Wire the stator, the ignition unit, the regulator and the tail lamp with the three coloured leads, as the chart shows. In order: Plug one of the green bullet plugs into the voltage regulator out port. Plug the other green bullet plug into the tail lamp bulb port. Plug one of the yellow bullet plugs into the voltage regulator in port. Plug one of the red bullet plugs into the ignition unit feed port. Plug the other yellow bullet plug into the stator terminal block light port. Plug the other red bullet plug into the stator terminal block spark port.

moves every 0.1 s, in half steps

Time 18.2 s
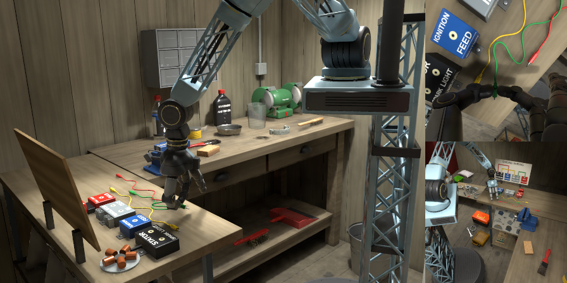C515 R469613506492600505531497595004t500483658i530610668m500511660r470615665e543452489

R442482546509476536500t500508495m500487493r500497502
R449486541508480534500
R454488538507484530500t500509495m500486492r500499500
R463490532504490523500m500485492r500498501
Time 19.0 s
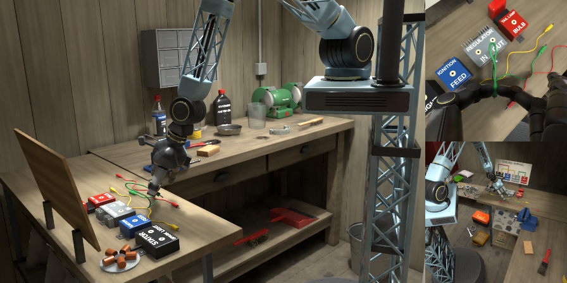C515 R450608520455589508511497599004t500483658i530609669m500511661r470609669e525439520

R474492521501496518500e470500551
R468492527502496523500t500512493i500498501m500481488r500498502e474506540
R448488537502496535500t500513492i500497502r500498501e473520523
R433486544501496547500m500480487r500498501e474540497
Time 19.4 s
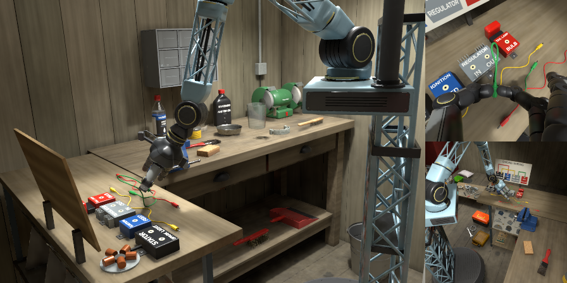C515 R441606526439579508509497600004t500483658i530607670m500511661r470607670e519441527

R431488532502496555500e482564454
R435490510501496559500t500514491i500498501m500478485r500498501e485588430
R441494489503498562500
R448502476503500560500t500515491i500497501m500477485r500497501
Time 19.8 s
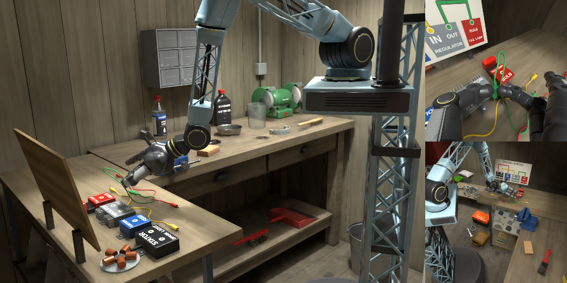C515 R426603529413548506507499600004t500484658i530604672m500511661r470604671e515457517

R460510464502500553500e476616455
R475512459502500541500t500515490i500498501m500476484r500498501e485600462
R486512469501500529500
R494510480501500516500t500516489i500498501m500475482r500498501
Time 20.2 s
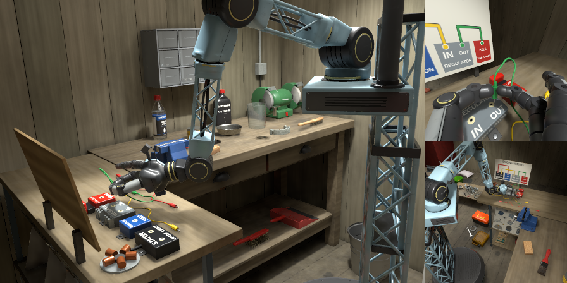C515 R419604521402521506507500600003t500484658i530602673m500511661r470602673e512477509

R500508492500500508500
Rt500515490i500495502m500477484r500496502
R500500500t500512493i500493504m500481488r500493503
Rt500509494m500486491
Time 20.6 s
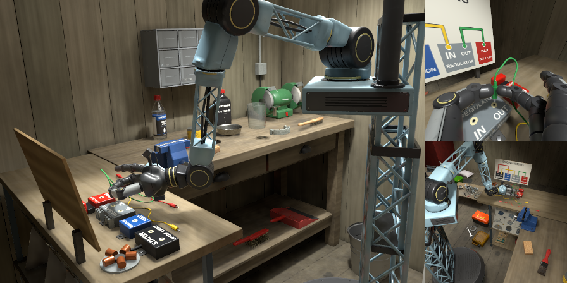C515 R419606520402517506507500600003t500484658i530597675m500511661r470597675e512481507

Ri500496502r500496502
hold
hold
hold
R500502500500500502500
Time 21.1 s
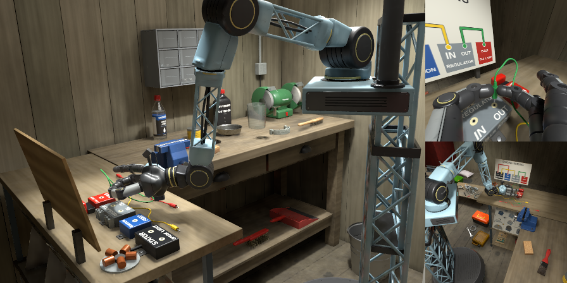C515 R419606520402517506507500600003t500484658i530593677m500511661r470593676e512481507

R502504500500500508500
R504508501500500512500i500501499r500501500
R504512503499500514500t500510494m500484490
R504512503499500514500
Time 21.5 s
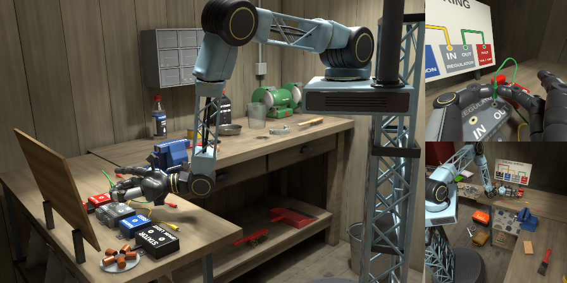C515 R420607520401509506506501600003t500484658i530594676m500511661r470595676e511487506

R504512503499500516500i500501500
R502510500497500514500
R500510502t500511494m500483490
R496508501499500504500t500510495m500484491
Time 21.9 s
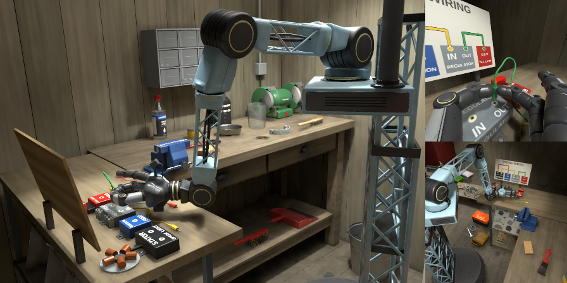C515 R420609520400501506506503600003t500484658i530595676m500511661r470595676e510495505

R496508501
R494508501t500510494
R492506500m500484490
R496508501
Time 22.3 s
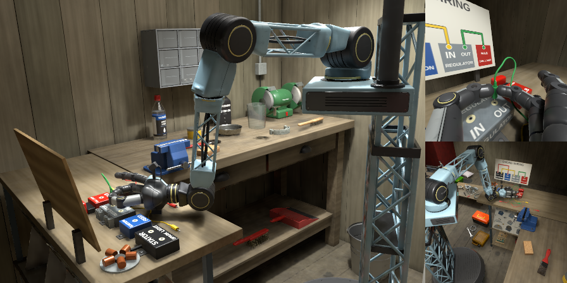C515 R418611520400500506506503600003t500484659i530595676m500511661r470595676e510497506

R500510500
R502512500t500511493m500482489
R500512500t500513492m500479487
R500510500t500515491m500477484
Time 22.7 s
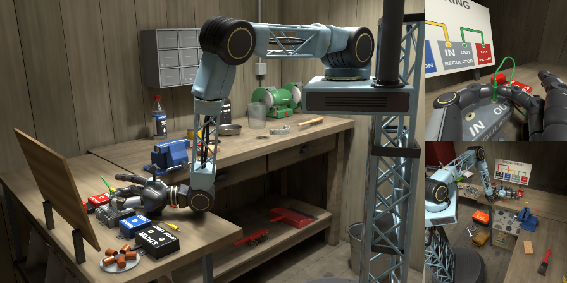C515 R418613520400501506506503600003t500484659i530595676m500511661r470595676e509499506

Rt500517490m500474482
Rt500518488m500472479
Rt500520487m500469477
Rt500520486
Rt500518488i500503499m500472479r500503499
R500504500t500510493i500514493m500485489r500514492
R500504500501500496500t500499498i500521487m500501497r500517491e505494493
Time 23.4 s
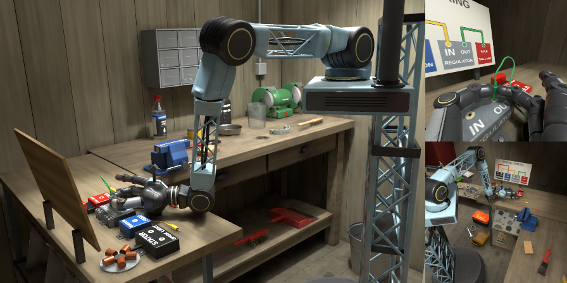C515 R418613520400500506506503600003t500484659i530599674m500511661r470599674e509499506

R498500500500500488500t500496500i500523485m500507499r500520487
R498498500499500484500t500495499i500517487m500508499r500517488
R496496499499500482500t500495500i500510492m500508500r500512490
R494498499498500479500t500498500m500503500r500507494
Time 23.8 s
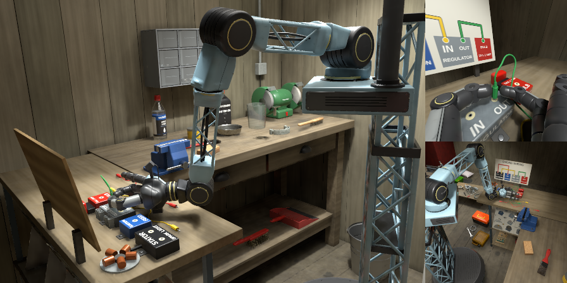C515 R418613520401511506507502600015t500480658i530621660m500518660r470623659e510492507

R494500497498500479500i500505496
R496500499499500485500r500504496
Ri500502498m500499500
hold
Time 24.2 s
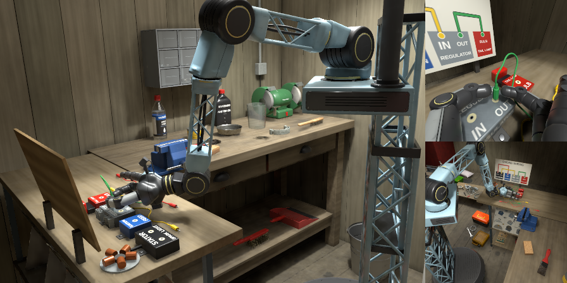C515 R417613520402521506507503600016t500479658i530625656m500519660r470622660e509486509

Rr500504496
hold
Rt500503500m500497501r500503497
R500502500t500505500m500496501
Rm500495500
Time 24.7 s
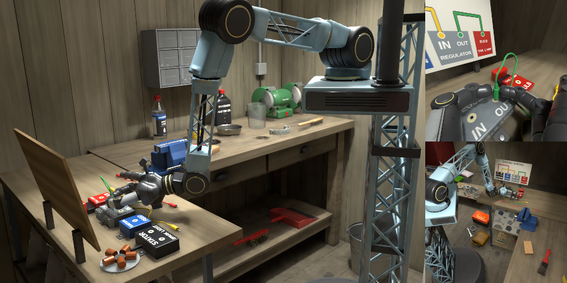C515 R417614520402521506507503600011t500481658i530625657m500516660r470621660e509486509

Rt500504500m500495500
Rt500502498i500499501m500494497r500503497
Rt500510494i500494505m500483490r500500499
Rt500516489i500493506m500473481r500497503
